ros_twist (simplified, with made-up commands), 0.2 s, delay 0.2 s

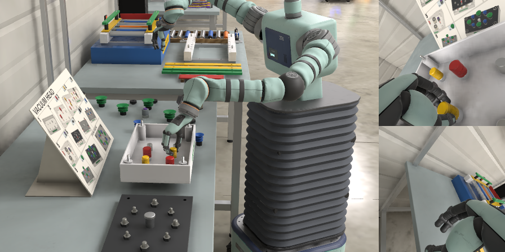R 470 -380 217, 0 0 -100, 24 -97 0, 31, tips 13 18 104, 20 61 105, 6 61 105. L 685 374 81, 1 0 -100, -91 -41 -1, 14, tips 12 -27 104, 20 -53 105, 4 -53 105. Base. Camera 1193 1775 750, -35 -86 -37, -93 37 0

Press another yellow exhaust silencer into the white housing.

right_twist: {linear: {x: -0.002, y: 0.000, z: 0.001}, angular: {x: 0.00, y: 0.00, z: 0.00}}
right_gripper: {position: 0.031}
right_thumb: {thumb_x: 0.000, thumb_y: 0.000, thumb_z: 0.000}
right_index: {index_x: 0.000, index_y: 0.000, index_z: 0.000}
right_middle: {middle_x: 0.000, middle_y: 0.000, middle_z: 0.000}
left_twist: {linear: {x: -0.002, y: 0.000, z: 0.002}, angular: {x: 0.00, y: 0.00, z: 0.00}}
left_gripper: {position: 0.000}
left_thumb: {thumb_x: 0.000, thumb_y: 0.000, thumb_z: 0.000}
left_index: {index_x: 0.000, index_y: 0.000, index_z: 0.000}
left_middle: {middle_x: 0.000, middle_y: 0.000, middle_z: 0.000}
cmd_vel: {linear: {x: 0.000, y: 0.000}, angular: {z: 0.00}}
